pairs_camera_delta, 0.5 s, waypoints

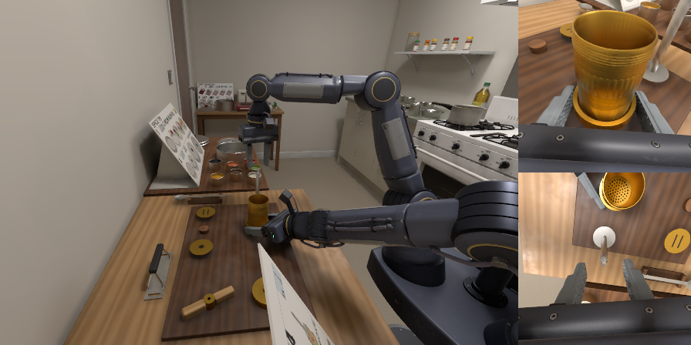R -4 -30 759, -2 90 43, -92 15 -36, 45. L -2 155 735, -70 12 71, 65 -32 69, 73. Base. Camera 1323, 2 -90 -43

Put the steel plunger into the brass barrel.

R: position x=-1 y=+38 z=+19 rotation rx=+0.4 ry=+0.4 rz=+0.1 grip=-10 | L: position x=+0 y=+0 z=+0 rotation rx=+0.0 ry=+0.0 rz=+0.0 grip=-10 | base forward=+0 left=+0 turn_left=+0.0
